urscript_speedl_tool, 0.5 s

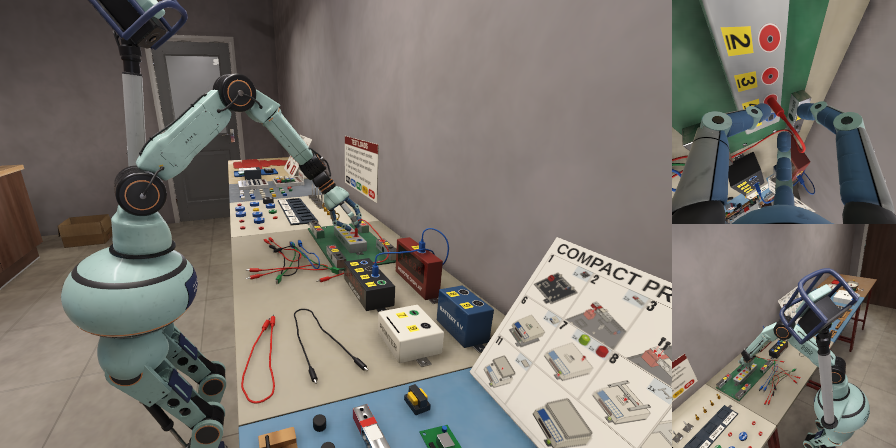R 59 410 1181, 57 81 -14, 79 -59 -19, 36, tips 0 -26 146, 22 13 146, -23 13 147. Base. Camera 499, 0 33 94, 100 1 0

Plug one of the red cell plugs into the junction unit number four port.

speedl(in_tool([0.001, -0.009, 0.017, 0.00, 0.00, 0.00]), a=5)
rq_move(191)
set_thumb([0.000, 0.000, 0.000])
set_index([0.000, 0.000, 0.000])
set_middle([0.000, 0.000, 0.000])
set_base([0.000, 0.000, 0.000])
